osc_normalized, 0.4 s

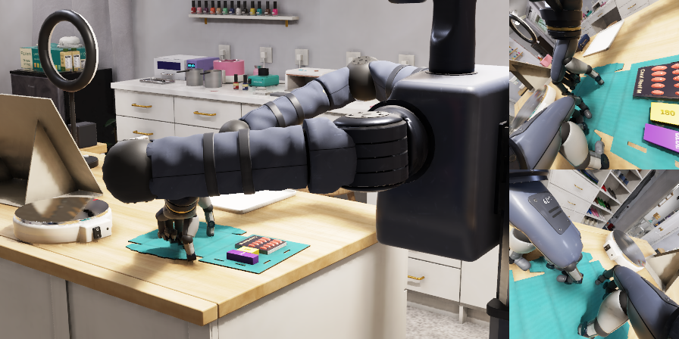R 619 -4 16, 0 0 -100, 78 62 0, 53, tips 14 1 125, 13 93 125, 6 45 64, -10 42 57, -22 41 52. L 551 75 -2, 4 -3 -100, -75 66 -5, 30, tips 19 -15 107, 16 -76 108, 6 -44 74, -10 -40 66, -22 -39 60. Base. Camera -500 1237 538, 59 -78 -23, -80 -60 -2

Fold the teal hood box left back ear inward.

[0.000, 0.000, 0.000, 0.000, 0.000, 0.000, 0.20, -0.001, 0.013, 0.001, -0.001, -0.012, -0.001, 0.000, -0.001, -0.010, 0.001, 0.009, -0.009, -0.002, 0.000, -0.006, 0.008, 0.000, 0.062, 0.000, 0.000, 0.000, 0.44, -0.016, -0.010, 0.000, 0.000, 0.000, 0.000, 0.000, 0.000, 0.000, 0.000, 0.000, 0.000, 0.000, 0.000, 0.000, 0.000, 0.000, 0.000]
